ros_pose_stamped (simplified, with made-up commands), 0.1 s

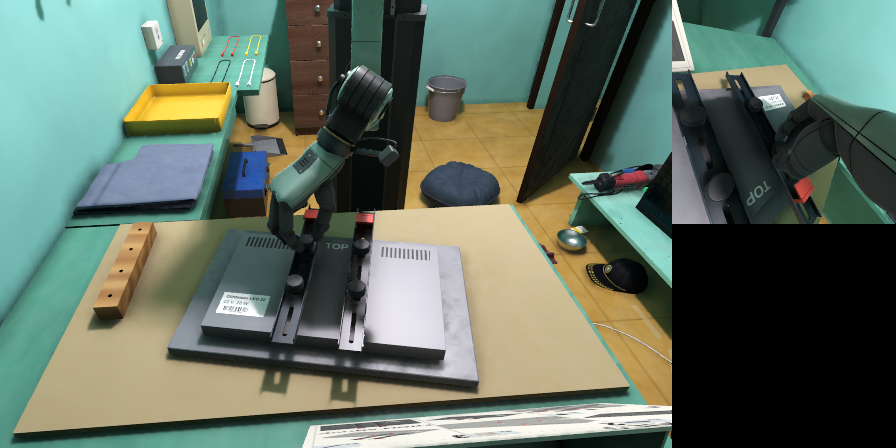R 575 -29 106, 0 1 -100, 61 -79 -1, 18, tips 19 38 148, 31 75 149, 8 74 149, -14 52 67. Base. Camera 1128 142 595, -76 -16 -62, -20 98 -1
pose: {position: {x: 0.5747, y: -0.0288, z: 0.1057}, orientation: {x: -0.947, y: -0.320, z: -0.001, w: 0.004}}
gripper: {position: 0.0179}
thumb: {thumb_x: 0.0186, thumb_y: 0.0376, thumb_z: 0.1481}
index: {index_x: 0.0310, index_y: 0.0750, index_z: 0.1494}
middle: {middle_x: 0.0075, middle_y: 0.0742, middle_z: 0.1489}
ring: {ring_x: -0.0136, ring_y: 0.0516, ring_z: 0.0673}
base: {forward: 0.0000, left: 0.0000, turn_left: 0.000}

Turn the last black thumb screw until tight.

pose: {position: {x: 0.5761, y: -0.0289, z: 0.1055}, orientation: {x: -0.990, y: -0.138, z: 0.001, w: 0.001}}
gripper: {position: 0.0025}
thumb: {thumb_x: 0.0215, thumb_y: 0.0513, thumb_z: 0.1441}
index: {index_x: 0.0290, index_y: 0.0684, index_z: 0.1473}
middle: {middle_x: 0.0075, middle_y: 0.0697, middle_z: 0.1474}
ring: {ring_x: -0.0136, ring_y: 0.0514, ring_z: 0.0671}
base: {forward: 0.0001, left: 0.0000, turn_left: 0.000}
